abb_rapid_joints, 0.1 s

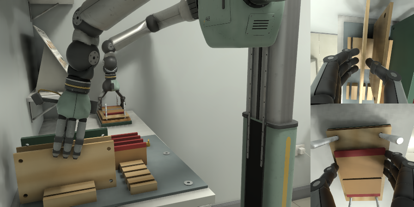R joints 69 73 -95 84 -64 -4 -81, 456 -533 925, 2 0 -100, -100 -3 -2, 100, tips 0 -63 145, 23 55 147, 0 55 147, -23 55 146. L joints 96 30 -123 77 -52 0 -129, 672 235 993, 25 0 -97, 1 -100 0, 14, tips 0 17 145, 23 -15 147, 0 -15 147, -23 -15 147. Torso joints 892. Base. Camera 640 908 1236, -28 -94 -21, -96 29 -3
T_ROB_R: MoveAbsJ [69.4,72.8,-94.8,83.7,-63.8,-3.8,-81.2], vmax, fine, tool0;
T_ROB_R: g_MoveTo 100.4;
T_ROB_R: Set_thumb [0.0,-63.2,145.0];
T_ROB_R: Set_index [23.0,55.2,146.7];
T_ROB_R: Set_middle [0.0,54.9,146.6];
T_ROB_R: Set_ring [-23.0,54.6,146.5];
T_ROB_L: MoveAbsJ [95.8,29.6,-123.2,77.3,-51.6,0.0,-129.3], vmax, fine, tool0;
T_ROB_L: g_MoveTo 14.4;
T_ROB_L: Set_thumb [0.0,16.7,144.6];
T_ROB_L: Set_index [23.0,-15.2,146.5];
T_ROB_L: Set_middle [0.0,-15.4,147.0];
T_ROB_L: Set_ring [-23.0,-15.2,147.0];
Set_torso [892.5];
Set_base [0.0,0.0,0.0];

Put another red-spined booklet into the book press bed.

T_ROB_R: MoveAbsJ [69.4,72.9,-94.8,83.8,-63.7,-3.8,-81.1], vmax, fine, tool0;
T_ROB_R: g_MoveTo 85.4;
T_ROB_R: Set_thumb [0.0,-57.2,146.0];
T_ROB_R: Set_index [23.0,52.2,146.7];
T_ROB_R: Set_middle [0.0,51.9,146.6];
T_ROB_R: Set_ring [-23.0,51.6,146.5];
T_ROB_L: MoveAbsJ [95.7,29.6,-123.2,77.3,-51.6,-0.1,-129.2], vmax, fine, tool0;
T_ROB_L: g_MoveTo 9.8;
T_ROB_L: Set_thumb [0.0,13.7,144.6];
T_ROB_L: Set_index [23.0,-12.2,146.5];
T_ROB_L: Set_middle [0.0,-10.4,146.1];
T_ROB_L: Set_ring [-23.0,-11.2,146.0];
Set_base [0.1,0.0,0.0];
